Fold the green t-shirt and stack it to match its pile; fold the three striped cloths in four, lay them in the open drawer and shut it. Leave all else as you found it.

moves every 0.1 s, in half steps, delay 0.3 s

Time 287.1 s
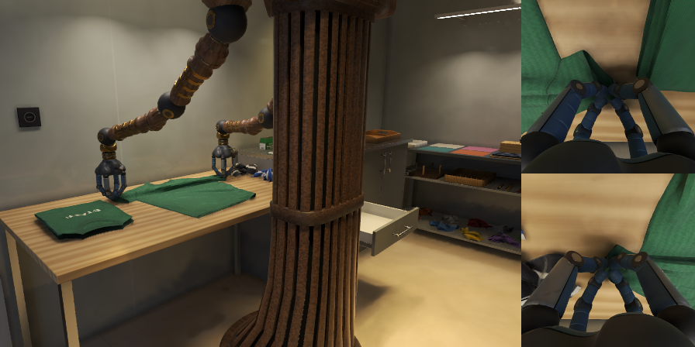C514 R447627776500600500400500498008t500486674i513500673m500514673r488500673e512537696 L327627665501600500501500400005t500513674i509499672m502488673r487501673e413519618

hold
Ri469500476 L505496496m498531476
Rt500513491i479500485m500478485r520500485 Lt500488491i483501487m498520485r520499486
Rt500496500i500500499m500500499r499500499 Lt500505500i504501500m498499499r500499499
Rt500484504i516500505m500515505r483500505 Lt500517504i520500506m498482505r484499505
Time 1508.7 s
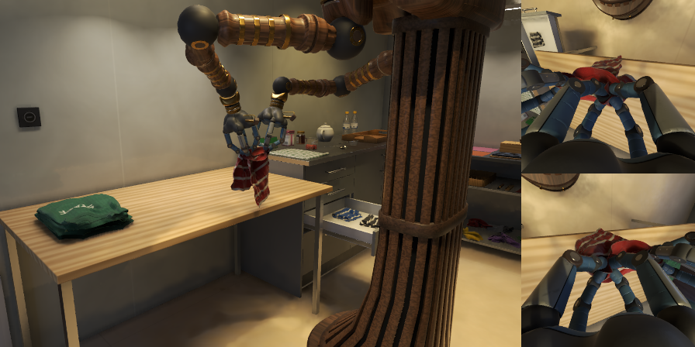C514 R501565642474593473404473503009t500485674i514498673m501513672r487498672e605499727 L483566622526593527505527404009t500516675i513502672m500488672r487502672e460463507

B527548499
B524544499
B522540499
B519535499
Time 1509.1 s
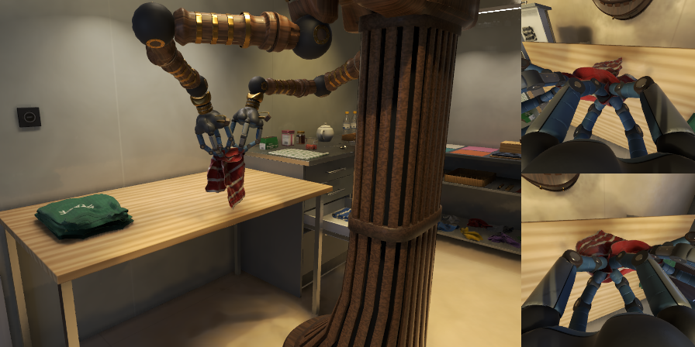C514 R479565636474593473404473503009t500485674i514498673m501513672r487498672e579499720 L460566616526593527505527404009t500516675i513502672m500488672r487502672e433463500

B516529500
B512522500
B509516500
B505510500
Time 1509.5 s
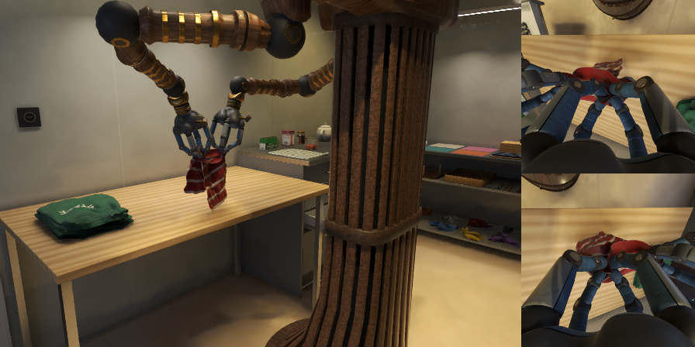C514 R457566630474593474404474503009t500485674i514498673m501513672r487498672e560499714 L438566610527593527504527404009t500516675i513502672m500488672r487502672e413463495

hold
hold
hold
hold
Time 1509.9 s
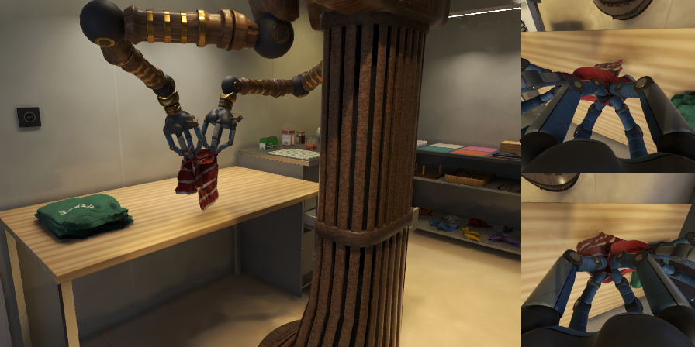C514 R450566628474593474404474503009t500485674i514498673m501513672r487498672e551499712 L431566608527593527504527404009t500516675i513502672m500488672r487502672e404463492

hold
hold
hold
hold
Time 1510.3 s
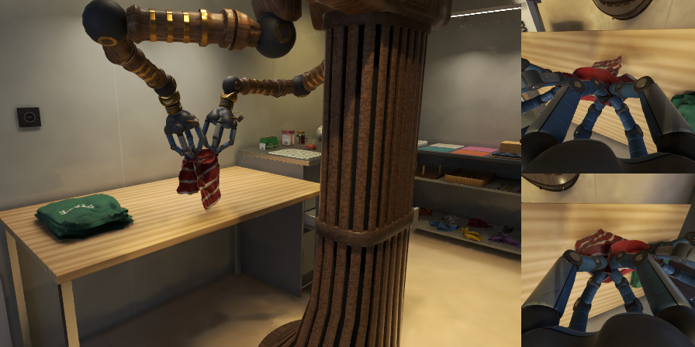C514 R451565628473593473404473503009t500485674i514498673m501513672r487498672e551499712 L432566609526593527504527404009t500516675i513502672m500488672r487502672e405463492

hold
R504498501
hold
hold
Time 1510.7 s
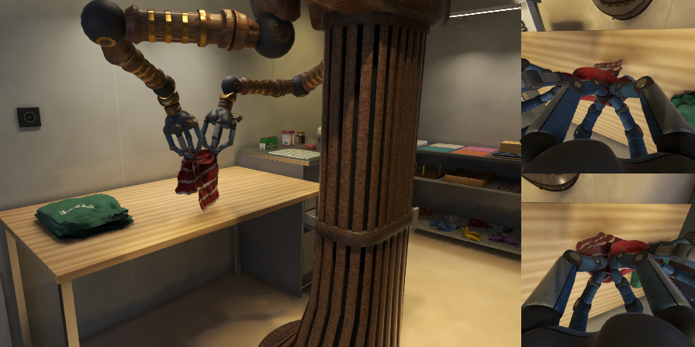C514 R450565628473593473404473503009t500485674i514498673m501513672r487498672e551499711 L431566608526593527504527404009t500516675i513502672m500488672r487502672e404463492

hold
hold
R501498508502490504500 L509498504502488504500
R497496518503480510500 L517496507503476510500
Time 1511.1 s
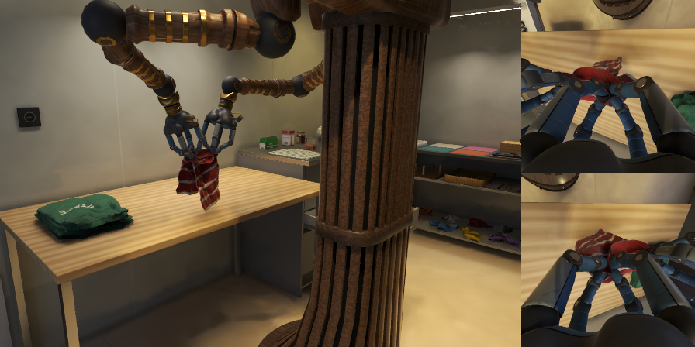C514 R450565628473593474404473503009t500485674i514498673m501513672r487498672e551499711 L432566608526593527504527404009t500516675i513502672m499488672r487502672e404463492

R498496520505478511500 L520496507505474511500
R498496520505478511500 L520496509506474512500
R496498519505478511500 L519496508506474512500
R494498518505478511500 L519496508505474511500
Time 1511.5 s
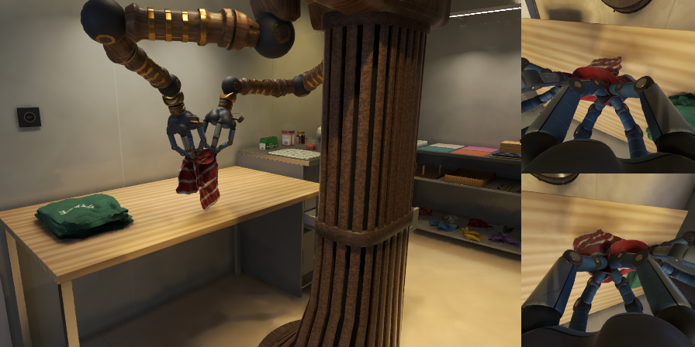C514 R449565630472592472405469493009t500485674i514498673m501513672r487498672e552499712 L433566610519593531514529405009t500516675i513502672m499488672r487502672e405462492

R494496518505478511500e510490507 L519496508505472511500e497530508
R495496521505478511500r530502477 L517496510505472511500e496538509
R495498521505478511500 L519496511505474511500e496546517
R496498519505478511500 L520496509505474511500e496552519
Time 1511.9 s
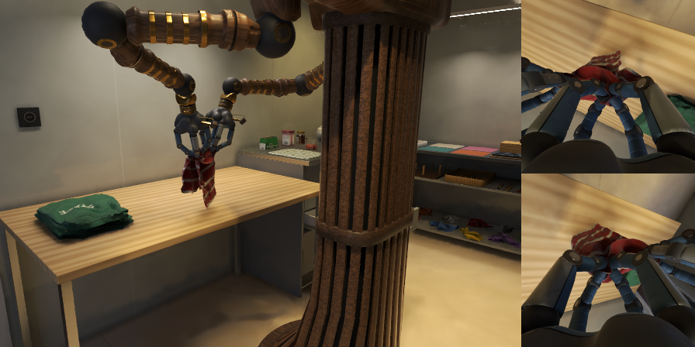C514 R448565634470591471410463476009t500485674i514498673m500513672r487498672e555498714 L436565612504593537530534411009t500516675i513502672m499488672r487502672e405465491

R496496519505478511500 L520498509505474511500e495554524
R496496519506478512500 L517498510505474511500e497556532
R498498520506478512500 L517496510505472511500e495552541
R496498519503478510500 L520496509505472511500e495552548
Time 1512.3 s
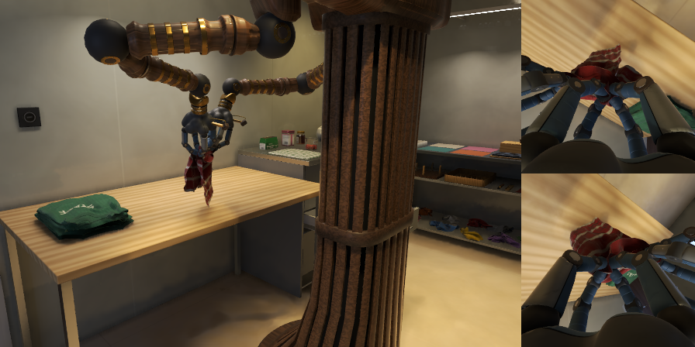C514 R446565639468589469419457460009t500485674i514498673m500513672r487498672e557496715 L439565614489591540545540420009t500516675i513502672m499488672r488502672e404474494

R492500514501476506500 L518500513503472510500e495552555
R487504511500472503500 L516504516501470506500e497552564
R484504508500470503500 L514506518499470502500e499548568
R484504508500470503500 L516506516499470502500e502546570
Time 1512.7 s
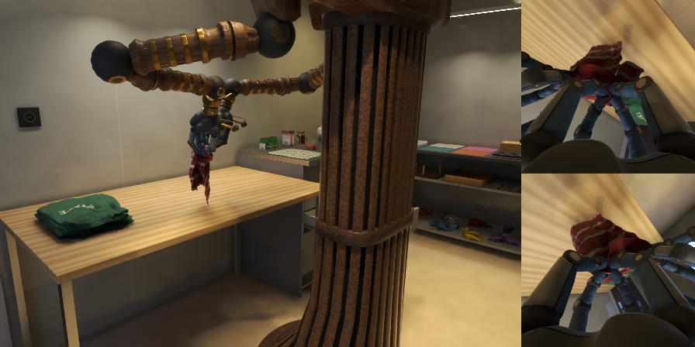C514 R444564643467588466431453445009t500485674i514498673m500513672r487498672e560496716 L442564616474588539557547433009t500517675i513502672m499488672r488502672e404486502

R487504508499470502500 L516506516499470502500e505544570
R488504506499472502500 L516506516499470502500
R487504508500472503500 L516504516500470503500
R485504507502470501500 L516504519500470503500e513538568
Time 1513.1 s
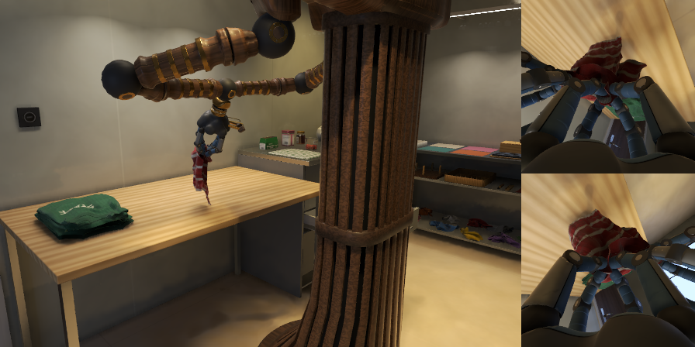C514 R440566645474587459447452431009t500485674i514498673m500513672r487498672e555496715 L444566620464588532571548448009t500517675i513502672m500488672r488502672e403497516

R485504507500470500500 L514506518499470502500e508516575
R485506507499472502500 L513506516498470503500e503496578
R484506508500472503500 L513504516498470503500e502486577
R487504508502470501500 L516504516500470503500e504484574
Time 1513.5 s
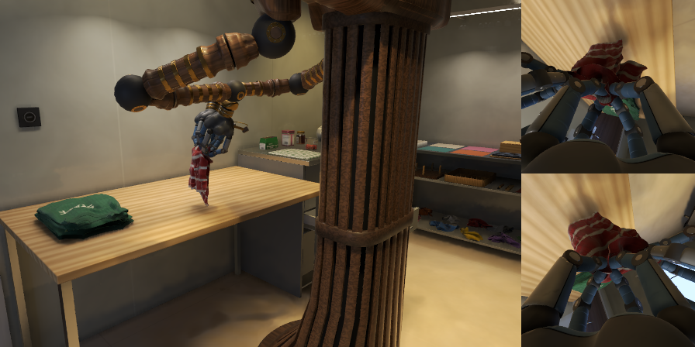C514 R438567646482587454462451421009t500485674i514498673m500513672r487498672e549497711 L446567623458588524580548464009t500517675i513502672m500488672r488502672e406506530

R488504506502470501500 L516504516500470503500e506486568
R488506506500474503500 L513506516499472502500e506482563
R497512510500484500500 L516512516498484499500e503474551
R512520514 L518520516e500468542
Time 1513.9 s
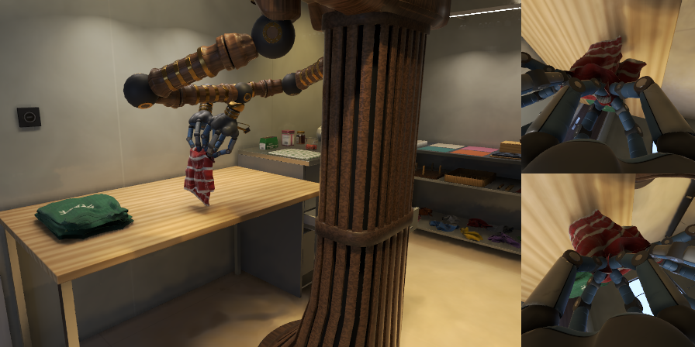C514 R434568648493587451481451415009t500485674i514498673m500513672r487498672e541497707 L448568627452587513585549483009t500517675i513502672m500488672r488502672e407505547

R518522516500500500500 L518522516r529498477e501466540
R520522517 L520522517498500499500e503468541
R520522517498500499500 L518522516e507486532
R518522516 L518522516500500497500e509506521
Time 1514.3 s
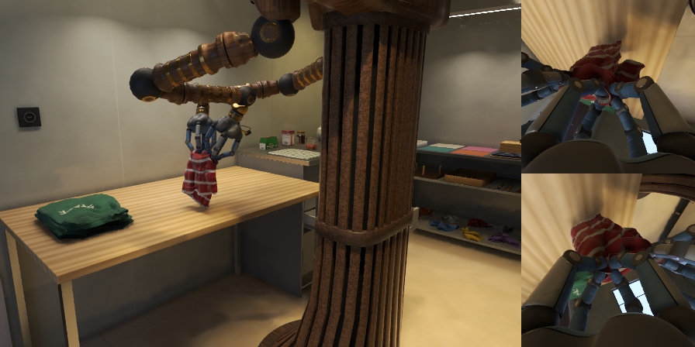C514 R433572650499587450493450414009t500485674i514498673m500513672r487498672e537498704 L451572630451587505587549494009t500517675i513502672m500487672r488502672e408499559

R517524514 L518522513
R517524514498500499500 L518522513498500499500
R517522514 L518522513498500499500
R517520514 L517522514
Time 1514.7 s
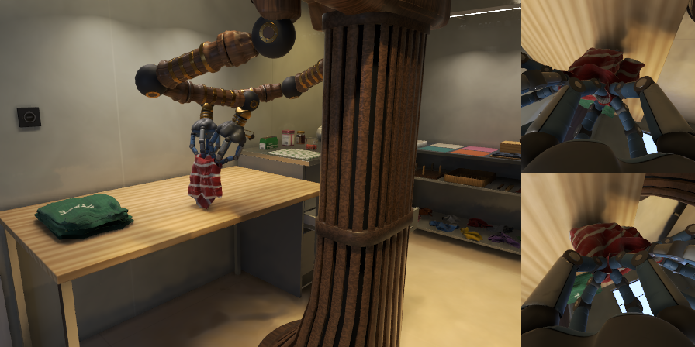C514 R438578655500586449493449414009t500485674i514498673m500513672r487498672e540501705 L455578634452587504587548494009t500517675i513502672m500487672r488502672e409496567

R511512508 L511512508
hold
hold
hold
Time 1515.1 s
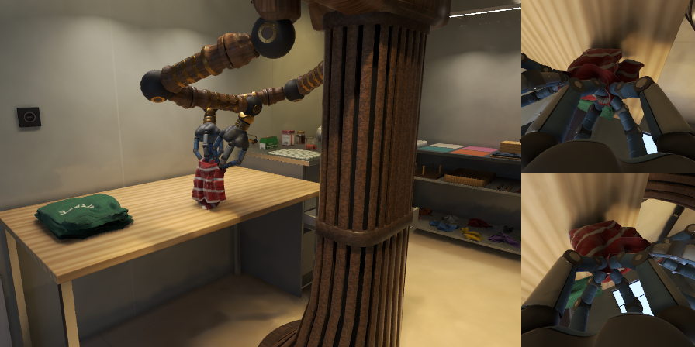C514 R441582658500586448492449415009t500485674i514498673m500513672r487498672e543504706 L458583637452588503587548493009t500517675i513502672m500487672r488502672e412501571

hold
hold
hold
hold
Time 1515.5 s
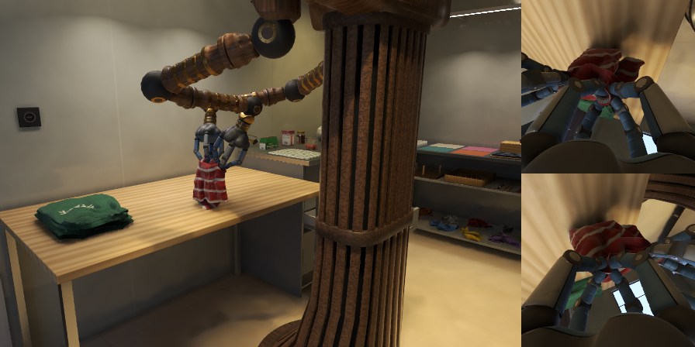C514 R441583658500586449492449415009t500485674i514498673m500513672r487498672e544505706 L458583638452588504588548493009t500517675i513502672m500487672r488502672e413501572

hold
hold
R508508506500498497500 L508510506500500497500
R515520513e493502495 L515522513501500496500e509510511
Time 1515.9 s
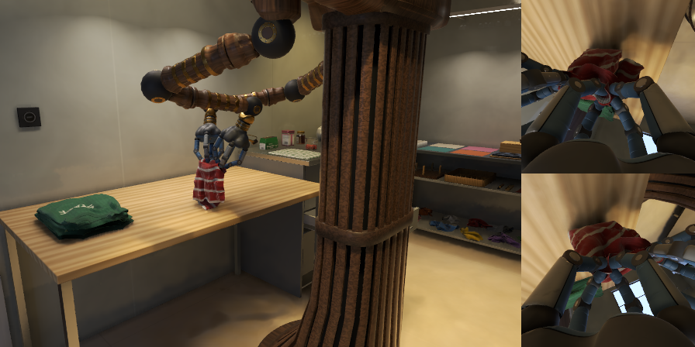C514 R441583658500586449492449415009t500485674i514498673m500513672r487498672e544505706 L458583638452588504588548493009t500517675i513502672m500487672r488502672e413501572

R517524514500500497500 L517524514501500496500
R517524517501500496500 L517522514
R517524514501498496500 L520522514501500496500
R517522514501498496500 L520524514
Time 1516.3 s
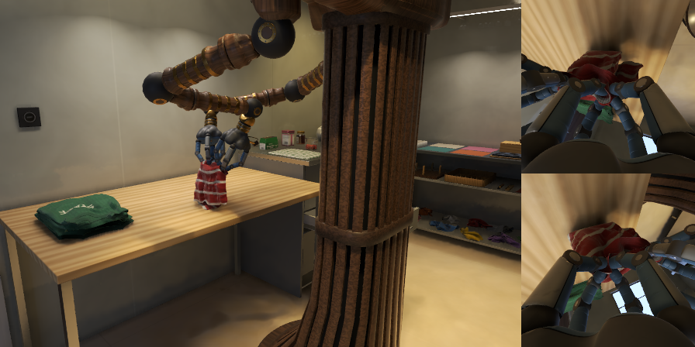C514 R443586660502586448492449415009t500485674i514498673m500513672r487498672e544505706 L460586640454589504589546493009t500517675i513502672m500487672r488502672e414502573

R517522514 L515524513502500497500
R517522514502498497500 L517522514501500496500
R518524513501498496500 L518522513501500496500e509508511
R517524514501500496500 L518522513501502496500
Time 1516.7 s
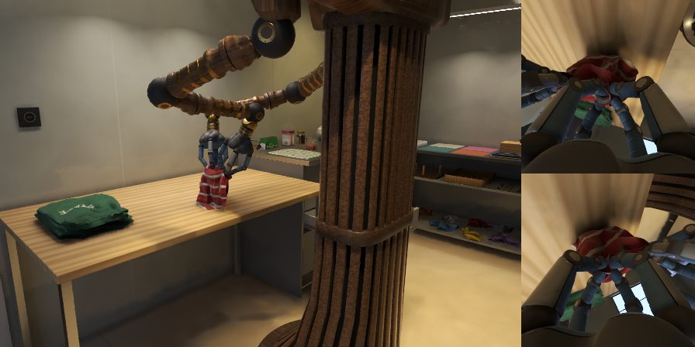C514 R446592664505585448491449414009t500485674i514498673m500513672r487498672e544507705 L464592643456590504590544493009t500517675i513502672m500487672r488502672e417506575

R516524516502500497500 L515524513501502496500
R515522513502498497500 L517524514502500497500
R517522514501498496500e490504493 L518522513502500497500
R517522514501498496500e489504492 L518522513502500494500
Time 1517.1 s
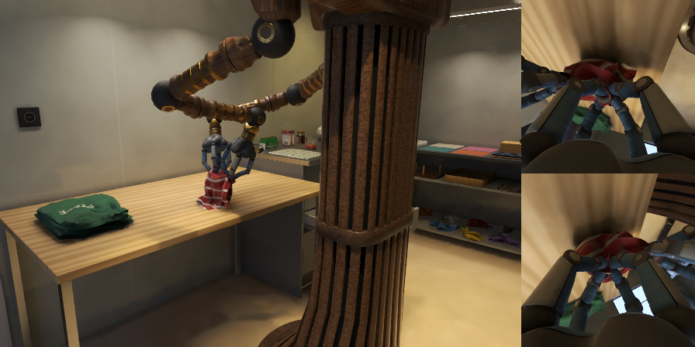C514 R450597667508586449490450414009t500485674i514498673m500513672r487498672e545509705 L467597647460591504591541493009t500517675i513502672m500487672r488502672e419509578

R517522514e490506493 L517522514
R517524514502500497500 L515522513501500496500
R517522514502498494500 L517522514502502494500
R515518513502498494500 L517520514502500494500
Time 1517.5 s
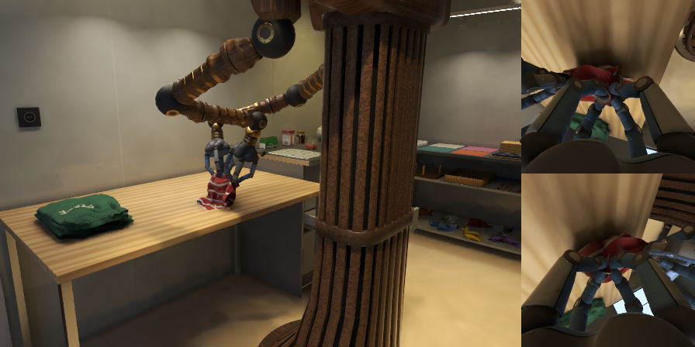C514 R453603671511585449490450414009t500485674i514498673m500513672r487498672e545511704 L471603650463593504592538494009t500517675i513502672m500487672r488502672e422513579

R515518513502498494500 L515518513500500493500
R517518514502498494500 L515518513501500491500e506508502
R515518513502498494500 L515518513501500491500e505506503
R515518513502498494500 L515518513501502491500
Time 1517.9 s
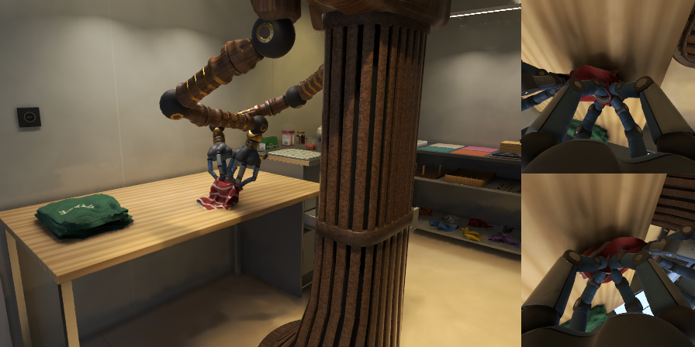C514 R456607674515585450489451413009t500485674i514498673m500513672r487498672e545512703 L474608654466594505594535494009t500517675i513502672m500487672r488502672e425516581

R516518512503498492500 L516518512502502494500
R517518514503498492500 L515518513502500494500
R517518514503498495500 L517520514501500491500
R517518514503498495500 L517520514501500491500
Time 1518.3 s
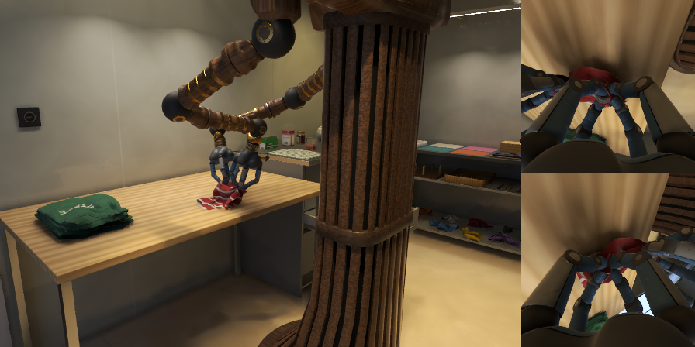C514 R460613678520585451487453413009t500485674i514498673m500513672r487498672e543514701 L478613658473596505596528493009t500517675i513502672m500487672r488502672e427519582

R515518513502498494500 L515518513500500493500
R515518513502498494500 L515518513500500493500
R515516513502498494500 L516516512501500491500e508506506
R516512512502498494500t500521486 L515512513500500490500
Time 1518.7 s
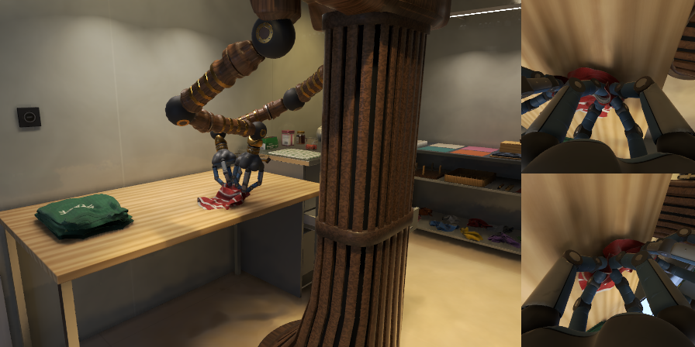C514 R464617682525585453486455412009t500485674i514498673m500513672r487498672e542515700 L481617661478597506597522493009t500517675i513502672m500487672r488502672e429522582

R516512512502498494500 L514510515497500490500
R517512514500498493500 L516512516497500490500
R517512514500498493500 L517512514498500489500
R515512513502498494500 L515512513498500489500
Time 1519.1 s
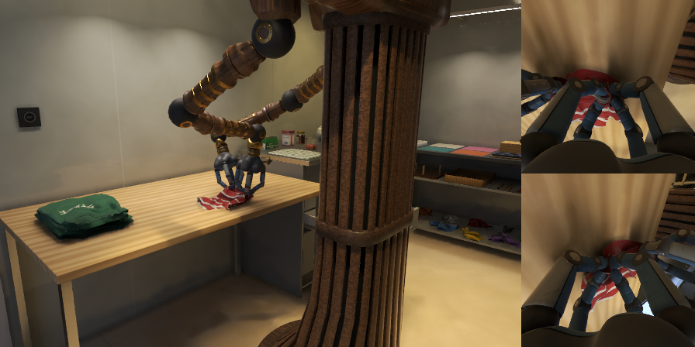C514 R467621685529584454486456411008t500485674i514498673m501513672r487498672e540516697 L485621665484599505598516493009t500517675i513502672m500487672r488502672e431524584

R516512512502498494500e473500479 L515512513498500489500
R516512512502498494500 L515512513497500490500
R517510514502498494500 L514512515497500490500
R518510513502498494500 L514512512497500490500
